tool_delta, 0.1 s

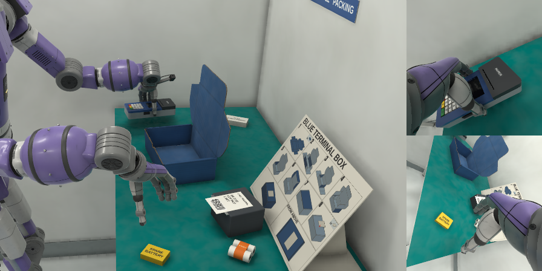R -75 631 881, 24 97 -10, 39 0 92, 88, tips 15 -4 125, 21 98 125, 4 99 125, -13 99 121. L -164 759 1747, 8 100 4, 35 1 -94, 79, tips 15 1 125, 21 -93 126, 4 -94 125, -12 -93 122. Base. Camera 1646, 3 45 89, 100 -6 0

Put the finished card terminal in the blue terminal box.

R500500500500500500499t500500500i500500501m500500500r500500500 L500505471499500507485t500480501i500512501m500506500r500503500
